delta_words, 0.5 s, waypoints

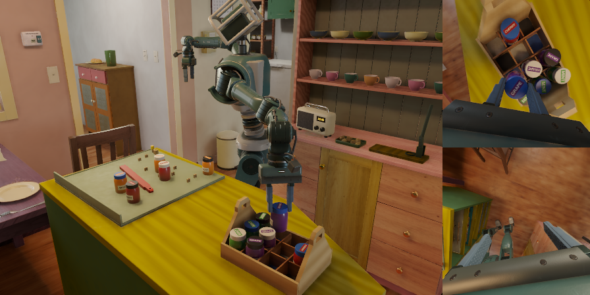R -193 323 2072, 0 100 0, 22 0 97, 110. L 156 493 857, 1 98 -20, -100 0 -5, 43. Base. Camera 624, 0 34 94, 100 1 0

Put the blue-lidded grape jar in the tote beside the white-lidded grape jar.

R right 0 L down 42 close 10 B500500500
